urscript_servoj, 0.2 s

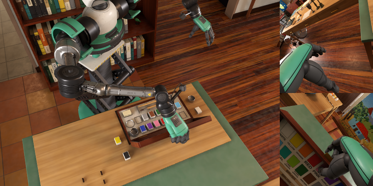R joints 114 45 -110 82 72 -62 58, 655 -260 154, -1 0 -100, 97 -25 -1, 28, tips 16 17 124, 15 76 125, 6 44 74, -10 40 66, -21 39 60. L joints 86 94 -75 128 70 -62 39, 449 342 148, 1 0 -100, -100 -1 -1, 96, tips 15 12 123, 21 -106 124, 4 -106 125, -13 -107 122, -28 -104 102. Torso joints 242. Base. Camera 813 -750 1075, -35 50 -79, 81 58 0
servoj([1.9930, 0.7903, -1.9126, 1.4356, 1.2616, -1.0861, 1.0121]) # right
rq_move(181) # right
set_thumb([0.016, 0.017, 0.124]) # right
set_index([0.015, 0.076, 0.125]) # right
set_middle([0.006, 0.044, 0.074]) # right
set_ring([-0.010, 0.040, 0.066]) # right
set_little([-0.021, 0.039, 0.060]) # right
servoj([1.5028, 1.6468, -1.3084, 2.2366, 1.2233, -1.0868, 0.6888]) # left
rq_move(0) # left
set_thumb([0.015, 0.012, 0.123]) # left
set_index([0.021, -0.106, 0.124]) # left
set_middle([0.004, -0.106, 0.125]) # left
set_ring([-0.013, -0.107, 0.122]) # left
set_little([-0.028, -0.104, 0.102]) # left
set_torso([0.242])
set_base([0.000, 0.000, 0.0000])

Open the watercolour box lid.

servoj([1.9939, 0.7844, -1.9035, 1.4100, 1.2630, -1.0818, 0.9916]) # right
rq_move(185) # right
set_thumb([0.015, 0.018, 0.124]) # right
set_index([0.015, 0.075, 0.125]) # right
set_middle([0.006, 0.043, 0.074]) # right
set_little([-0.021, 0.040, 0.059]) # right
servoj([1.5029, 1.6485, -1.3083, 2.2376, 1.2242, -1.0862, 0.6883]) # left
set_base([0.000, 0.000, -0.0001])
